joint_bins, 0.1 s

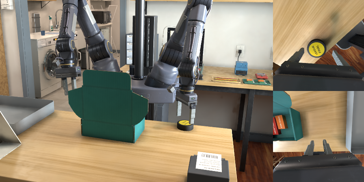R joints -5 18 -12 124 -15 30 5, 387 -227 142, 14 14 -98, -1 -99 -14, 30. L joints 12 27 -13 130 -40 19 -38, 312 310 51, 0 0 -100, -79 -61 0, 100. Torso joints 527. Base. Camera 1635 426 549, -93 -25 -28, -26 97 1

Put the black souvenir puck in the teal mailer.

128 128 128 128 128 128 128 71 128 132 126 127 126 124 130 231 128 128 128 128
